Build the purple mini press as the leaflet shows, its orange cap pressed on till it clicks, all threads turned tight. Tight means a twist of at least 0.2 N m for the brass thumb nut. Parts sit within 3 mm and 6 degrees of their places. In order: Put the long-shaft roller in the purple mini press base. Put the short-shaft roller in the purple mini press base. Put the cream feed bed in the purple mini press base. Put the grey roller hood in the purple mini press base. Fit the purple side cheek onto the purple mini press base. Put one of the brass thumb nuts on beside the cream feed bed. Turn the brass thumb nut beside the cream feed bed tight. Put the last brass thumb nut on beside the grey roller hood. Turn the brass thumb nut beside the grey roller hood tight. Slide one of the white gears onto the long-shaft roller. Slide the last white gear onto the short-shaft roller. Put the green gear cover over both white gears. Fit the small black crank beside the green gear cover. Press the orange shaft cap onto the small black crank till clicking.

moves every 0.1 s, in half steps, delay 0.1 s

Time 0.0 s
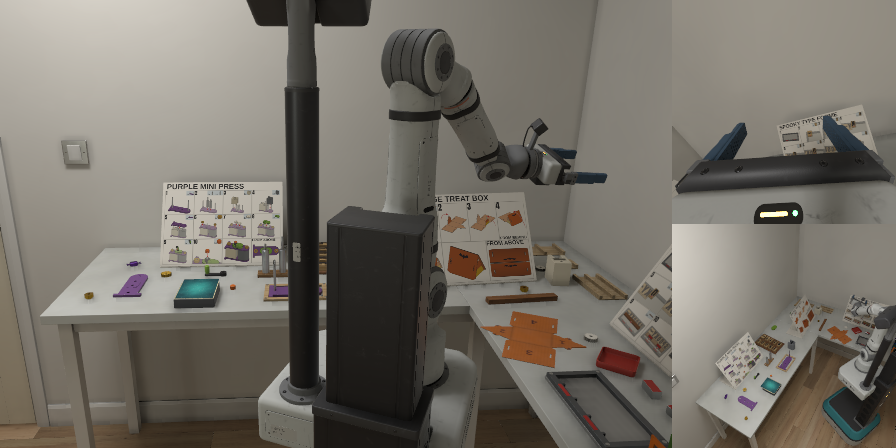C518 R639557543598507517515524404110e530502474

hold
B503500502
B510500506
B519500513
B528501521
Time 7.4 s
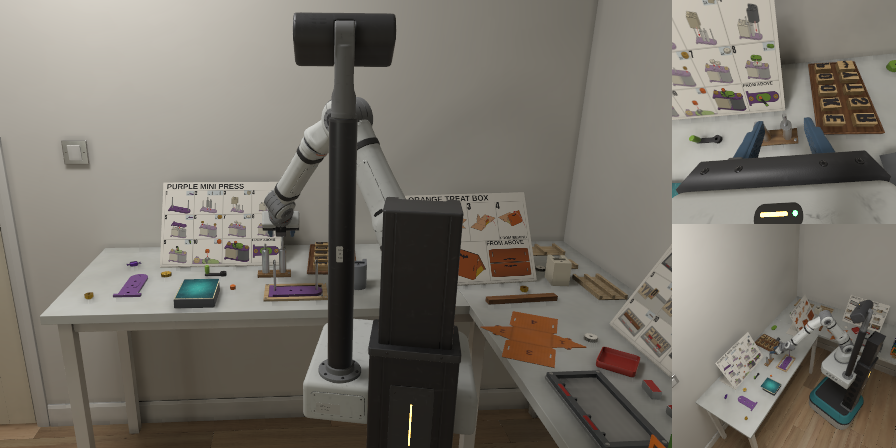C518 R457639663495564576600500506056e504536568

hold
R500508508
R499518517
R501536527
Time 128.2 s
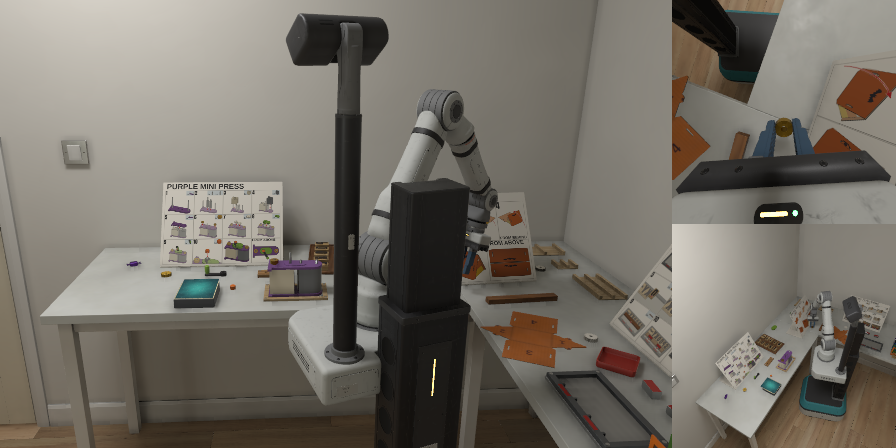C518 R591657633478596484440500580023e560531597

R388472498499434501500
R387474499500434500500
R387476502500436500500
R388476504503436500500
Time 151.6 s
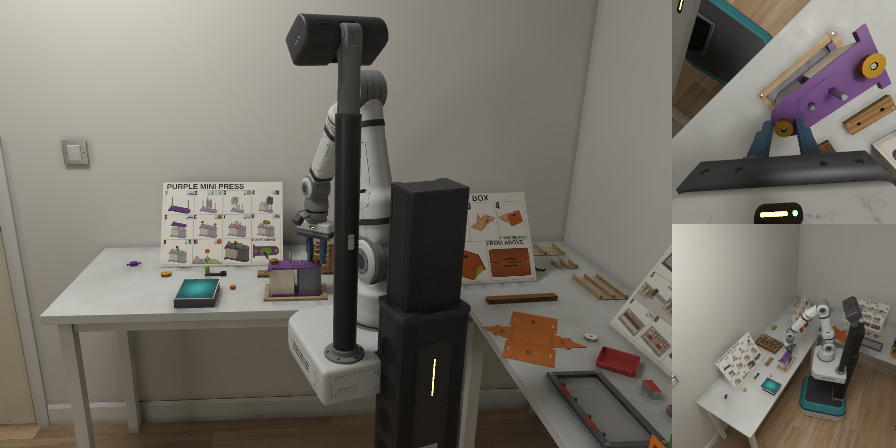C518 R486651634501600500405501531033e514521582

R500500500500376500500
R500500500499376499500
R500500500499376499500
R500500500500376500500
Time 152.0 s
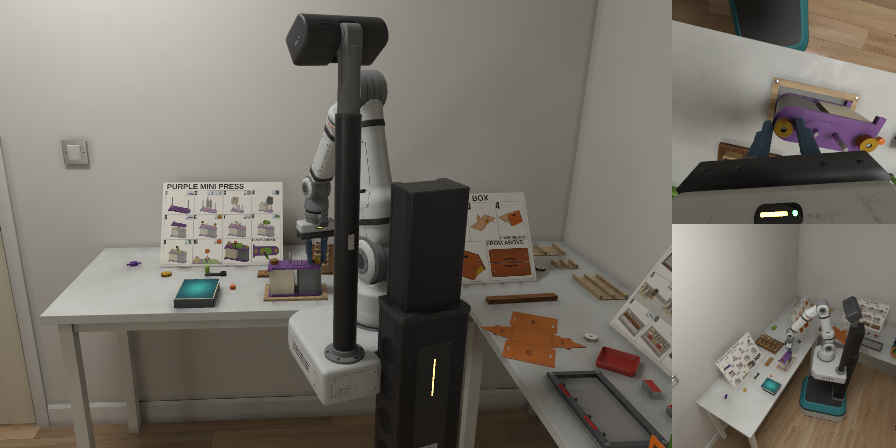C518 R486652634501600500416501445033e514521582

R501498499499376501500
R501498499500376500500
R500500500500376500500
R500500500500374500500
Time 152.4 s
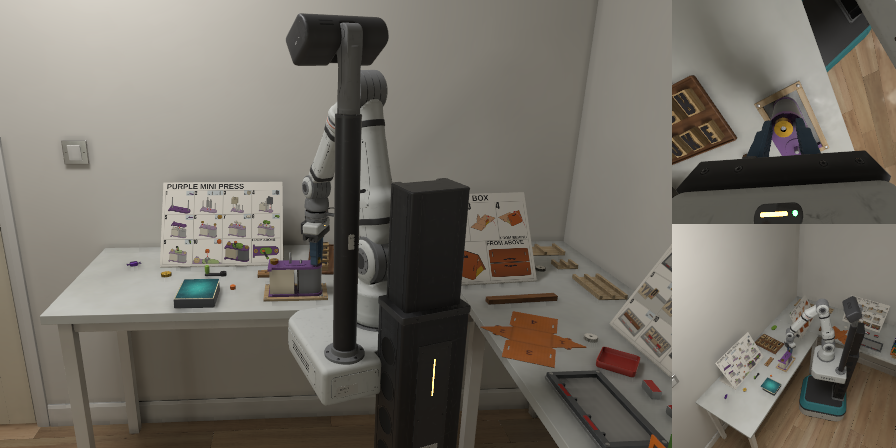C518 R486651634501600499490500400033e514521582

R500500500500374500500
R500500500500376500500
R500500500500376500500
R500500500500376500500
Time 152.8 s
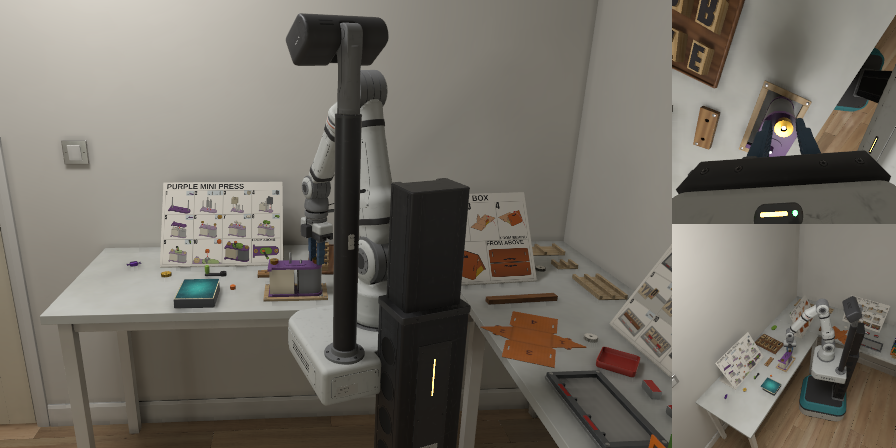C518 R486652634501600499572499430033e514521582

R500500500500376500500
R500500500500376500500
R500500500500394500467
R500498500500440500500
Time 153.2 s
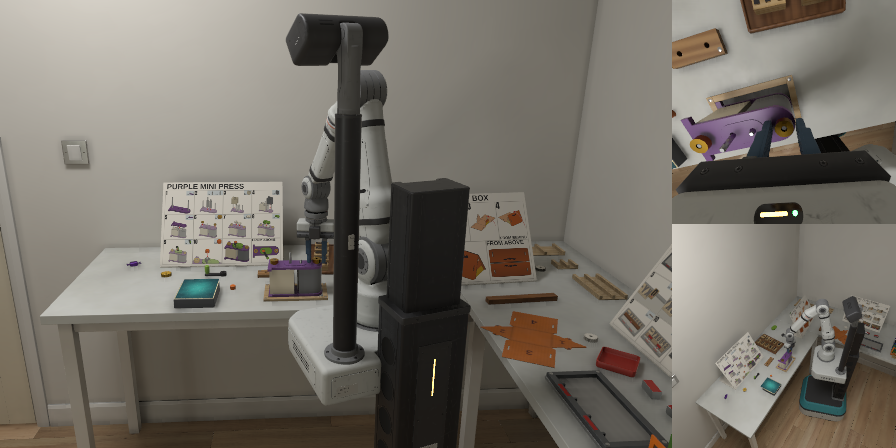C518 R486652634501600499599499511033e514521582

hold
hold
hold
R500500500500500500500
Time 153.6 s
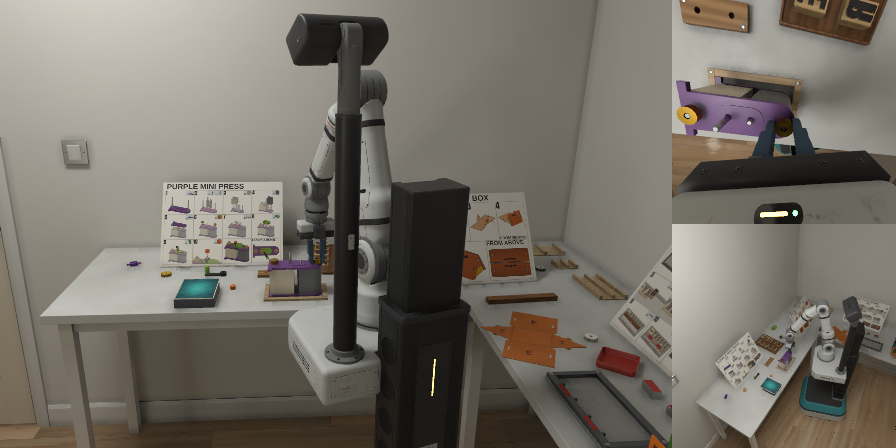C518 R486651634501600500596499527024e514521582

R500500500500518500500
R500500500500564500500
R500500500500606500500
R500500500500622500500
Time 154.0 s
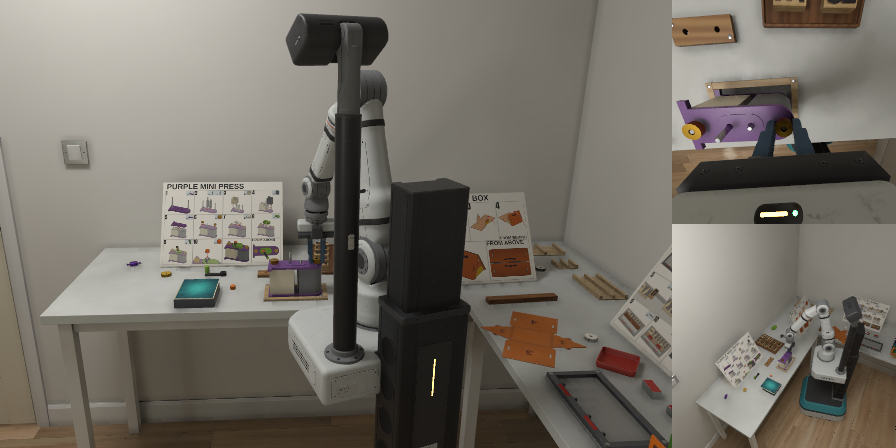C518 R486652634501600499599499487024e514521582

R500500500500624500500
R500500500500624500500
R500500500500624500500
R500500500500624500500
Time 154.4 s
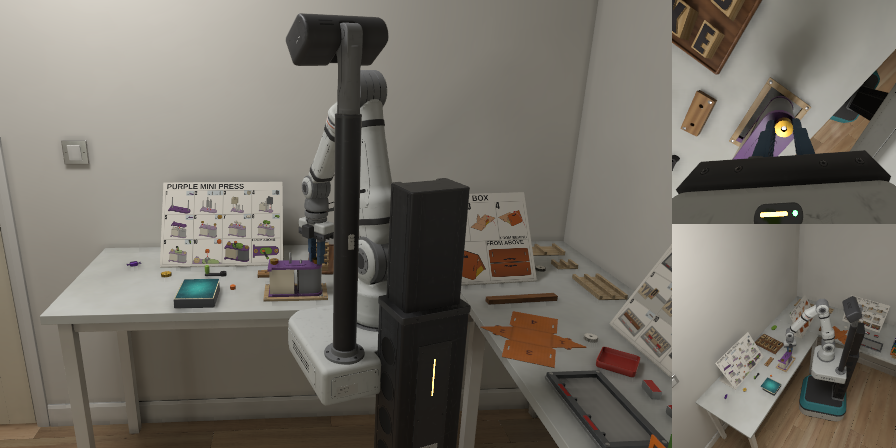C518 R486652634501600499552499415024e514521582

R500500500500624500500
R500500500500626500500
R500500500501626499500
R500500500501624499500
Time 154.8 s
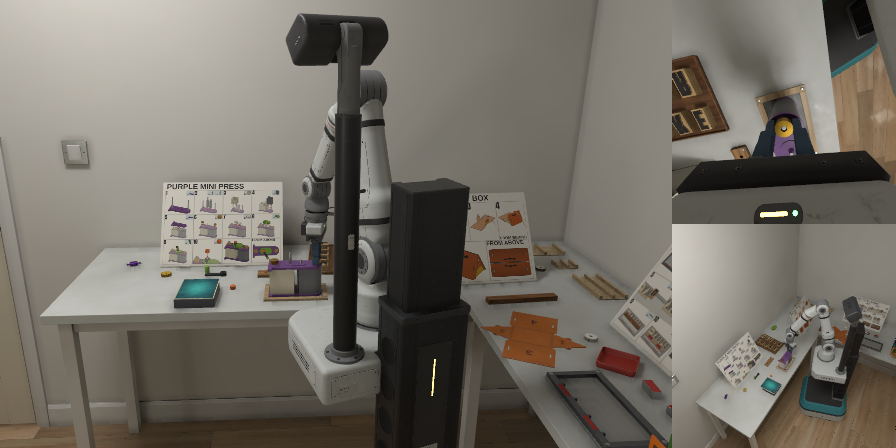C518 R486652634501600499466500406024e514521582

R500500500500624500500
R500500500500624500500
R500500500500624500500
R500500500500624500500
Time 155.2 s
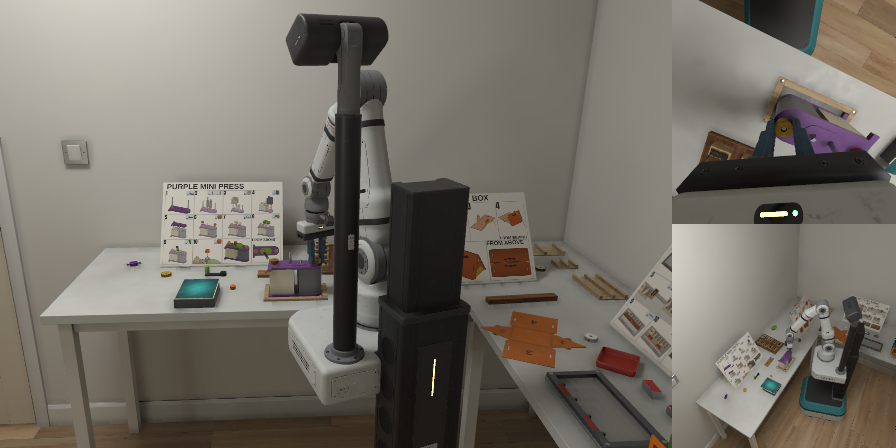C518 R486652634501600499406501467023e514521582

R500500500501626499500
R500500500501626499500
R500500500501624499500
R499500499500624500500
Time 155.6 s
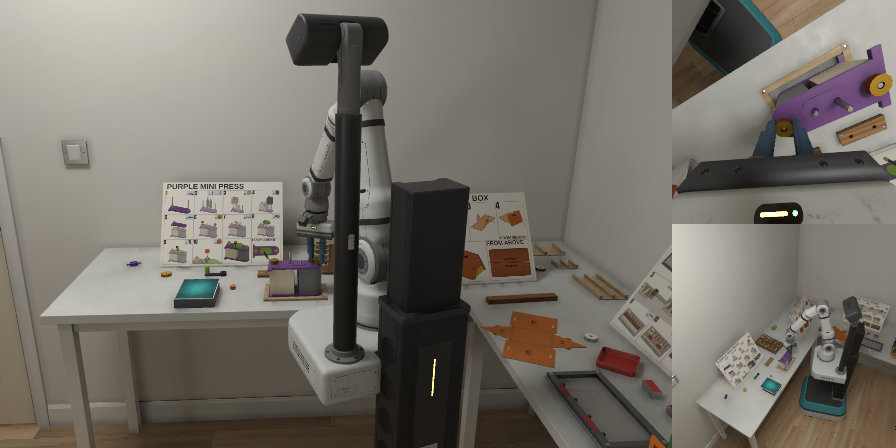C518 R486652634501600499415501553023e514521582

R499500499500624500500
R499500499500624500500
R499500499501624499500
R499500499501624499500
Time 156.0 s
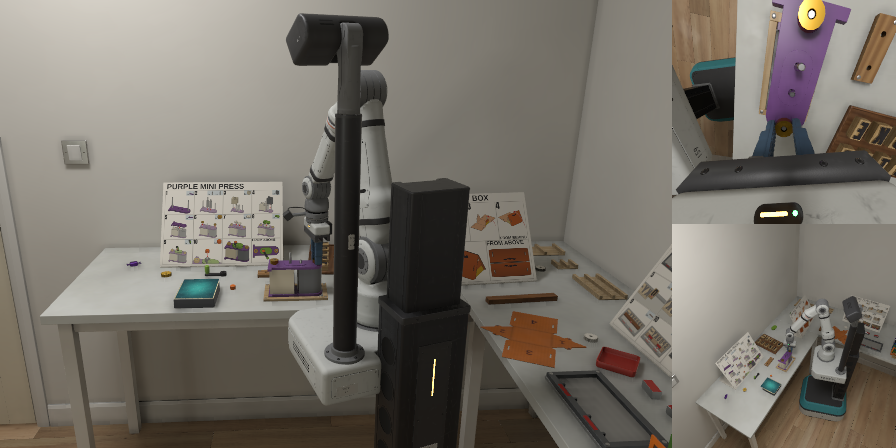C518 R486652634501600499488501599023e514521582

R499500499500624500500
R500500500500626500500
R500500500500606500500
R500500500500560500500
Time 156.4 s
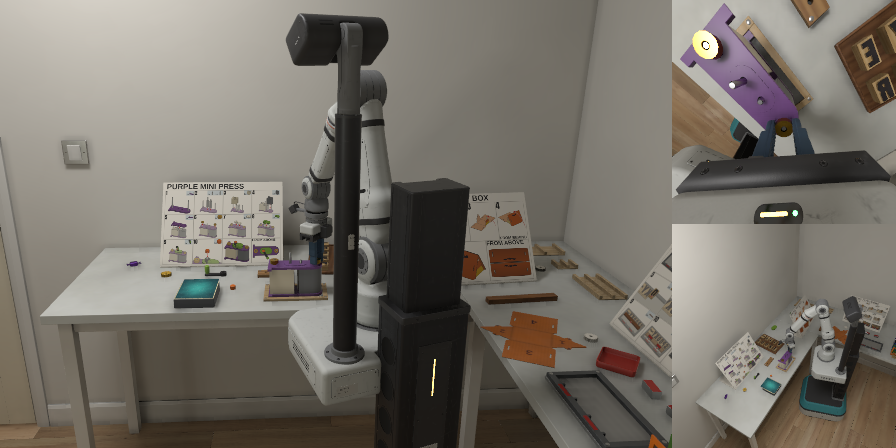C518 R486652634501600499567500574023e514521582

R500500500500520500500
hold
hold
R500500500500500500510
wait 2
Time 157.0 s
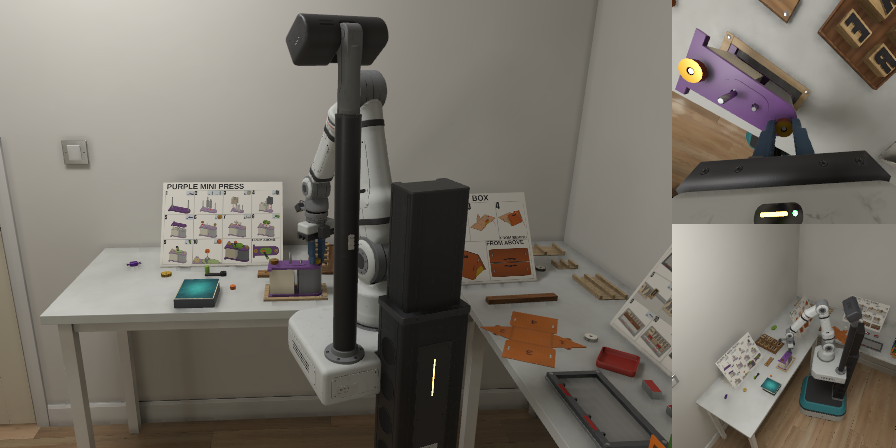C518 R486652634501600499573500568023e514521582

hold
hold
hold
R500500500500482500500
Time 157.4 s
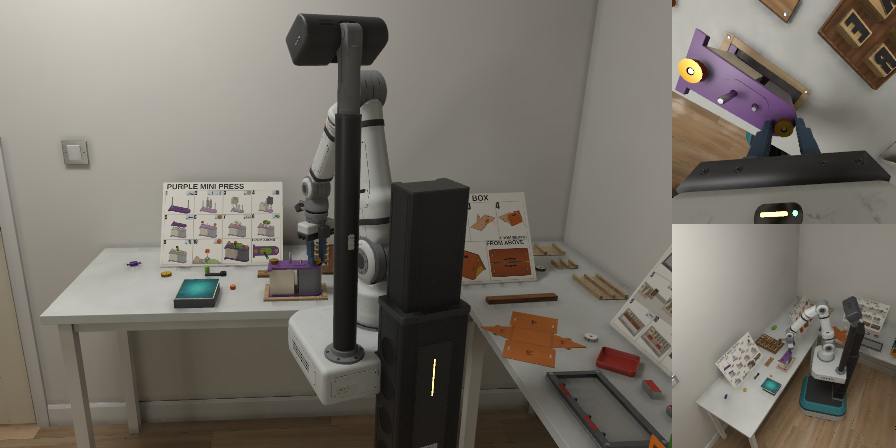C518 R486652634501600499573500568033e514521582

R500500500500436500500
R500500500500398500500
R500500500500380500500
R500498500500378500500
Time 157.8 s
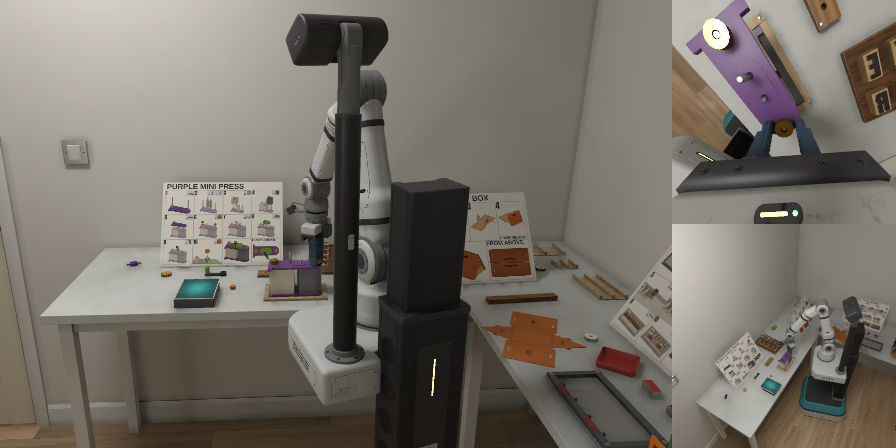C518 R486652634501600499521500598033e514521582

R500498500499378501500
R500500500499378501500
R500500500500378500500
R500500500500378500500
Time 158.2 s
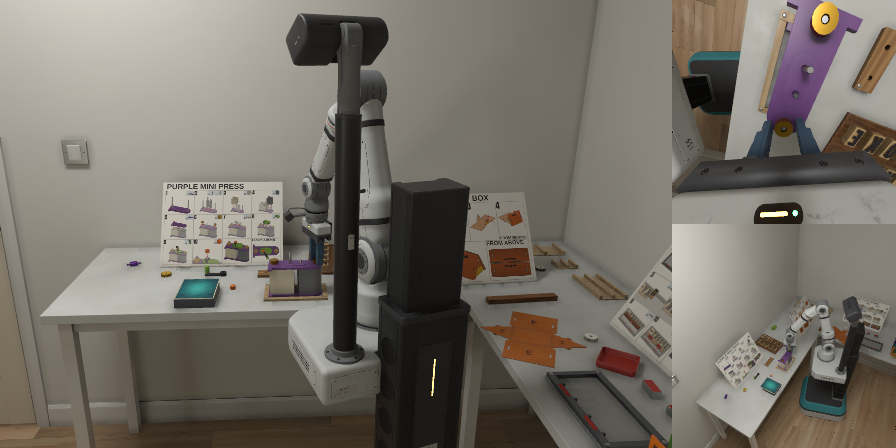C518 R486652634501600500438501578033e514521582

R499500499500378500500
R500500500499378501500
R500500500500378500500
R500500500500378500500
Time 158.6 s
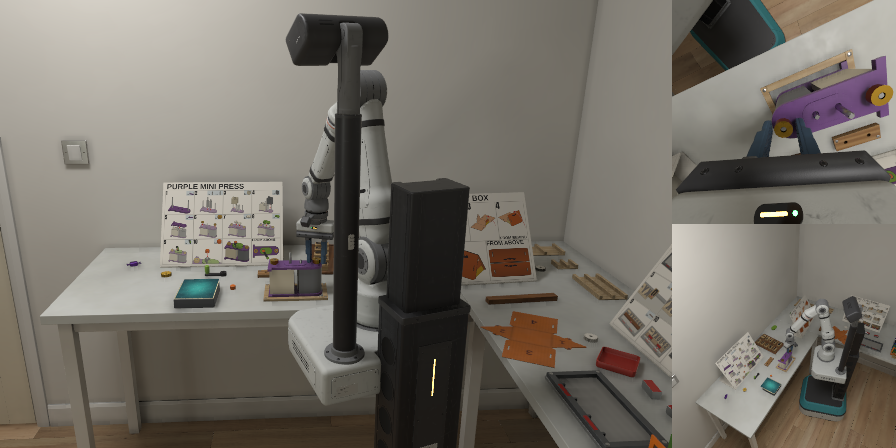C518 R486652634501600500400501502033e514521582

R500500500500378500500
R500500500499378499500
R500498500500378500500
R500500500500378500500
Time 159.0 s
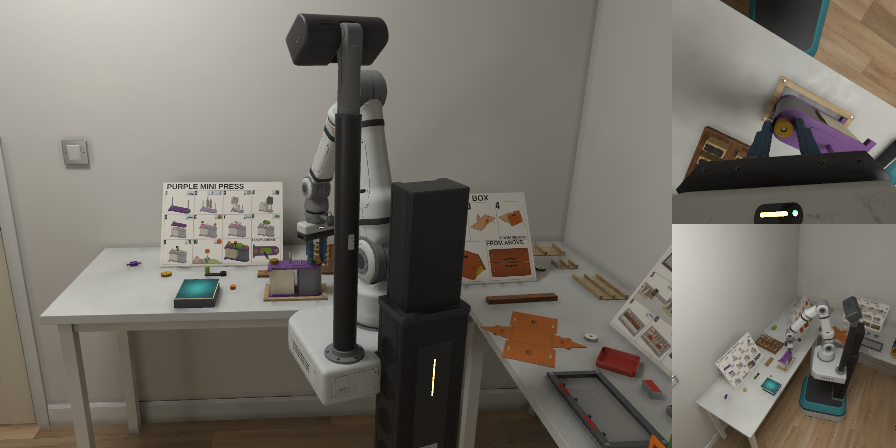C518 R485652634501600499435500424033e514521582

R501500499500378500500
R501500499500378500500
R500498500500378500500
R500500500500378500500
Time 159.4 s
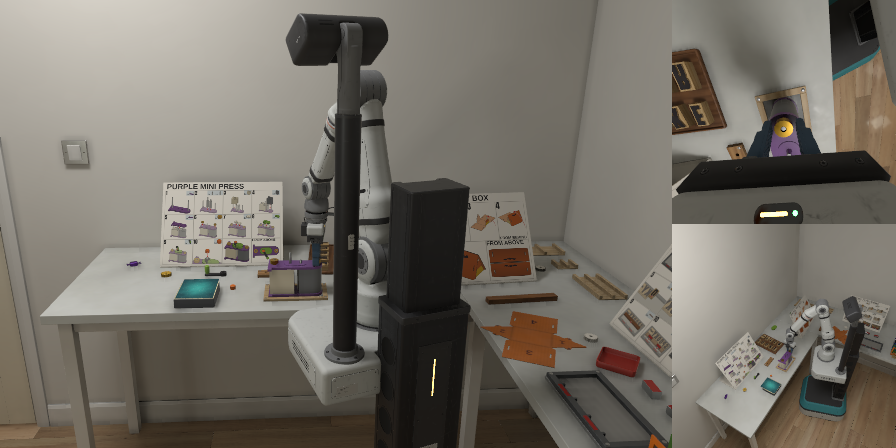C518 R486652634501600499516499401033e514521582

R500500500500378500500
R500500500499378499500
R500498500500378500500
R500500500499378501500
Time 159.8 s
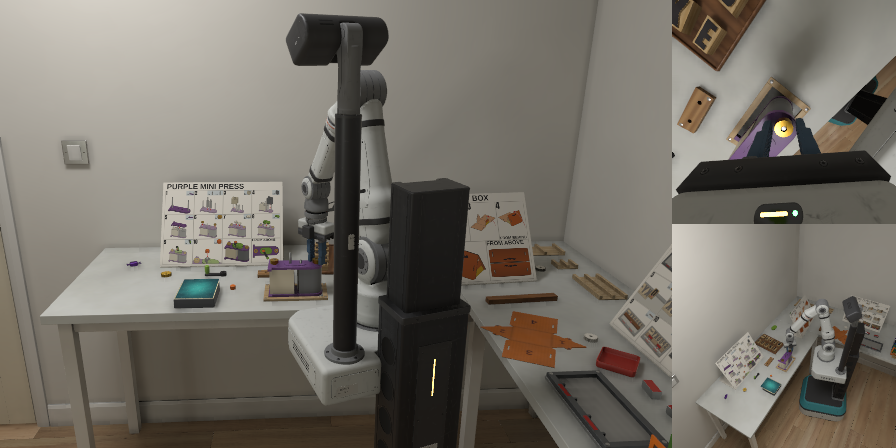C518 R486652634501600499586498449033e514521582

R500500500499378501500
R500500500500396500467
R500500500500442500500
R500500500500480500500
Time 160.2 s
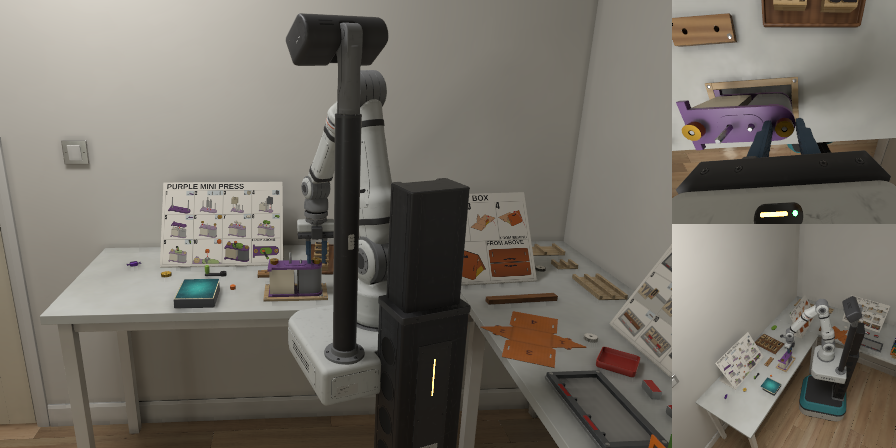C518 R486652634501600499599499516029e514521582

hold
hold
hold
R499500501500520500500
R499500501500564500500
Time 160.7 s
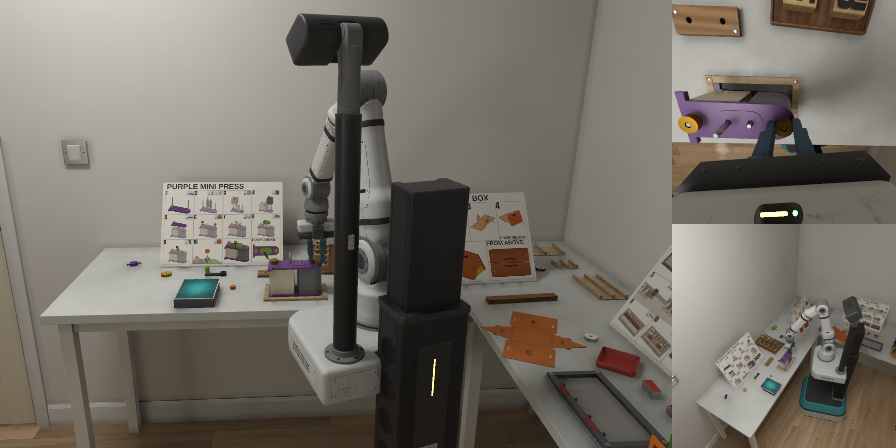C518 R486652634501600499599499517024e514521582

R499500501500604500500
R500500500501622499500
R500500500501624499500
R500500500501624499500
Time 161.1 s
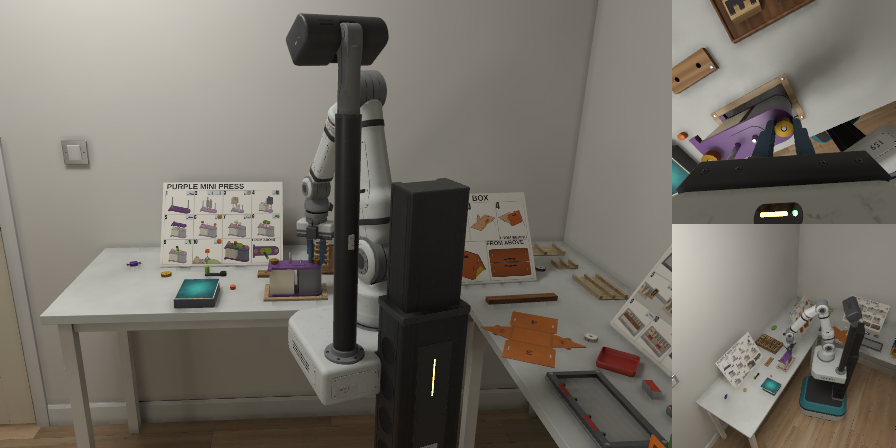C518 R486652634501600499585499447024e514521582

R500500500500622500500
R500500500500622500500
R500500500500624500500
R500500500500624500500
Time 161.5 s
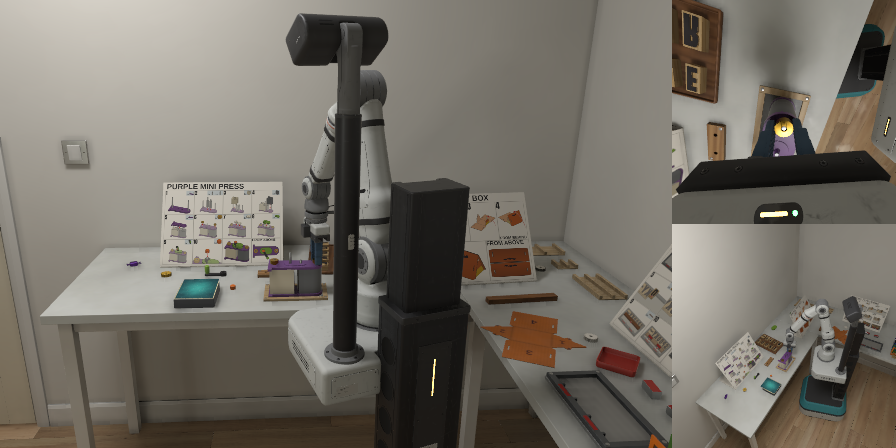C518 R486652634501600499513499401024e514521582

R500500500501622499500
R500500500501622499500
R500500500500622500500
R500500500500624500500
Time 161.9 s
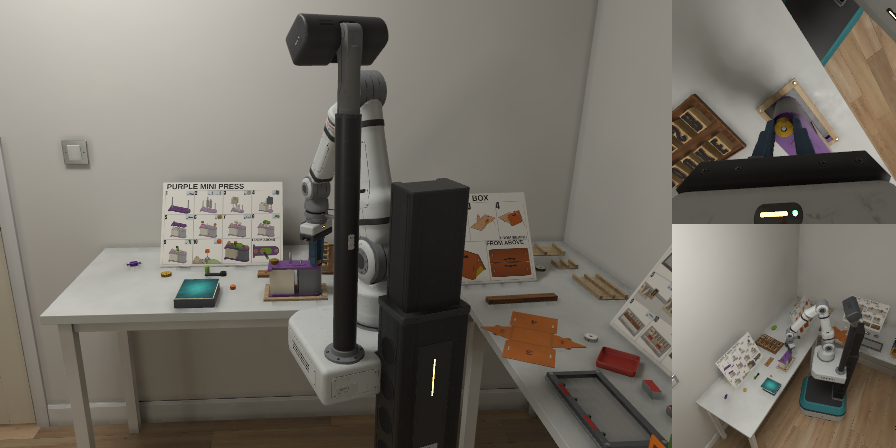C518 R486652634501600499432500427024e514521582

R500500500500624500500
R499500499500622500500
R499500499500622500500
R499500499501622499500
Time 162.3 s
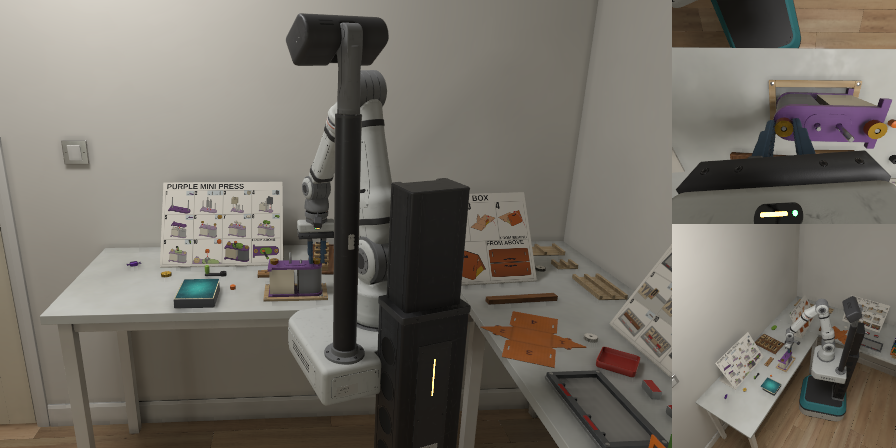C518 R486652634501600499400501506024e514521583

R499500499501612499500
R499500499500584500500
R499500499500560500500
R499500499500550500500
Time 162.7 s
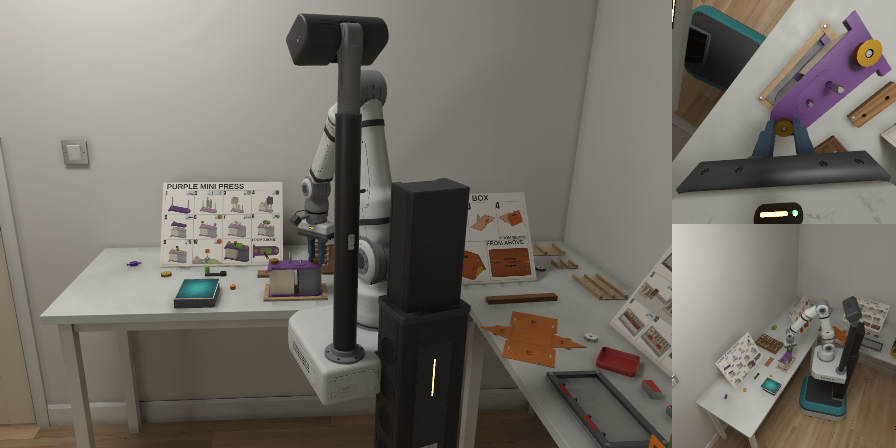C518 R486652634501600500428501569024e514521582

R499500499500548500500
R499500499500548500500
R499500499500548500500
R500500500500548500500
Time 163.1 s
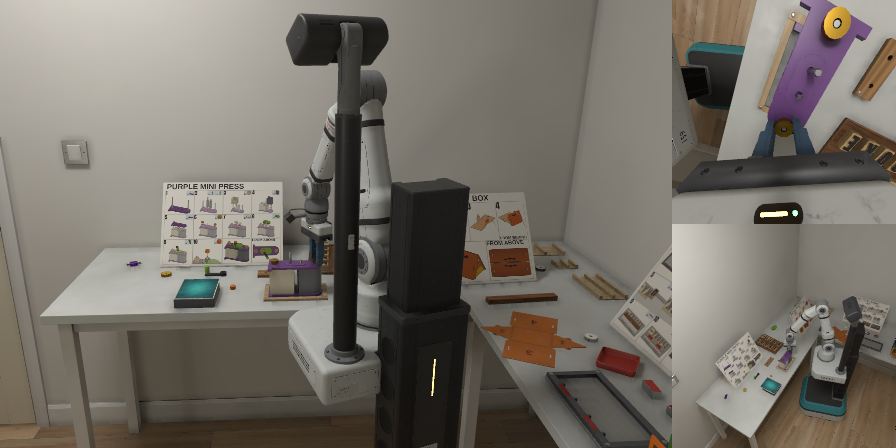C518 R486652634501600500456501590024e514521582

R500500500500548500500
R500500500500548500500
R500500500500548500500
R500500500500550500500
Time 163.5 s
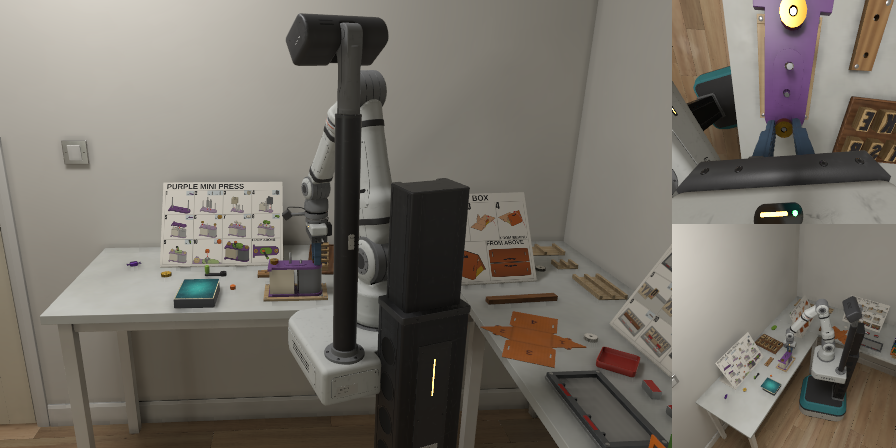C518 R486652634501600499489501599023e514521582

R500500500500542500500
R500500500500500500500
hold
hold
